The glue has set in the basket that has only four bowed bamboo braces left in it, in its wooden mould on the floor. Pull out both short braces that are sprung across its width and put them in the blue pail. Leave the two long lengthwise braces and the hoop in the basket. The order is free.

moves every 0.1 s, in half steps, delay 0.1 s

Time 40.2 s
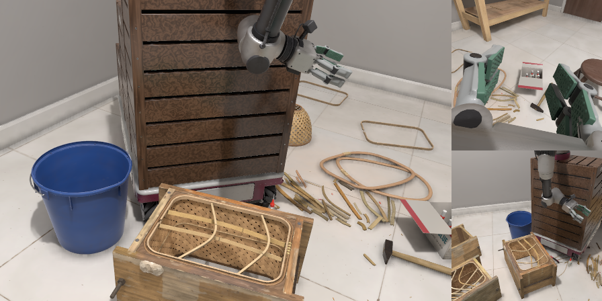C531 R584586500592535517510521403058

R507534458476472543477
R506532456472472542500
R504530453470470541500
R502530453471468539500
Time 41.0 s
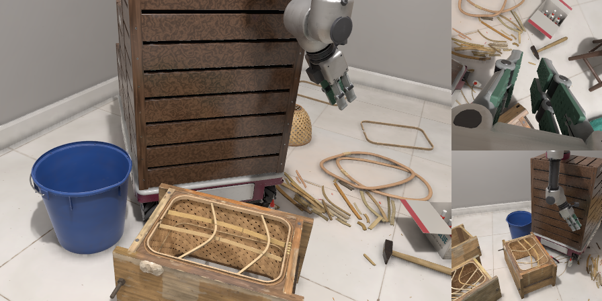C531 R585597482552582524547496412023

R495526456469468524500
R496524465474472521500
R498518474480478517500
R500512485
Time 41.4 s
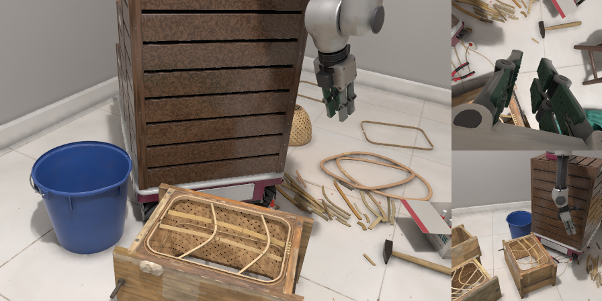C531 R583602474535592516565489425023

hold
hold
hold
hold
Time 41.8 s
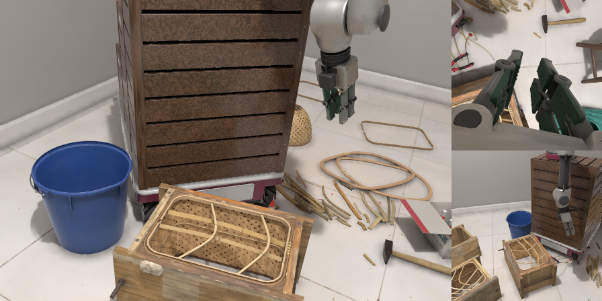C531 R583602473532594514568488428023

hold
R505508497
hold
hold
hold
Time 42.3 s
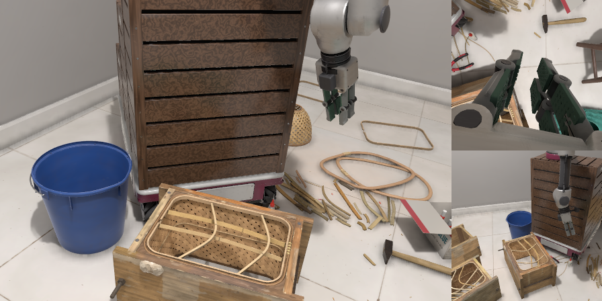C531 R583603473532594514568488428023

R501506496499498502500
R491518495498496506500
R470544495492490512500
R446572491485482522500
